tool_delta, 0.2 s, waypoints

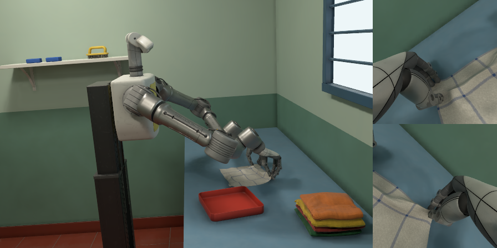R 361 646 1657, 2 100 1, 97 -2 23, 0, tips 18 46 133, 25 59 135, 6 58 135, -11 54 131. L 329 665 1874, 5 100 1, -99 5 -15, 24, tips 15 -31 134, 25 -71 135, 7 -71 135, -11 -72 131. Base. Camera 1482, -2 22 98, 100 7 0

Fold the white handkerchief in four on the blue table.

R500501501500500500500t501515494i498490496m500496498r500501500 L500501504500500500496t500497499i499503500m500501500r500505500 B500500500
